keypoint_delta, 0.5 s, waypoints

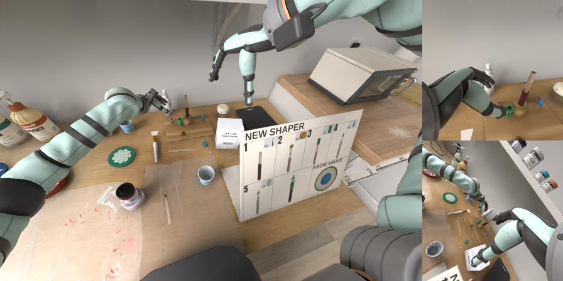R 48 147 261, -3 100 4, -67 -5 74, 81, tips 13 -10 103, 18 89 104, 3 90 105. L -157 375 479, 63 70 32, 45 0 -89, 58, tips 13 -4 104, 18 -75 105, 3 -74 105. Base. Camera 503, 6 77 64, 100 -7 0

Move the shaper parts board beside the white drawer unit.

R500500500t500500500i500500500m500500500 L574588538500502497495501505t500500500i500501500 B500500500
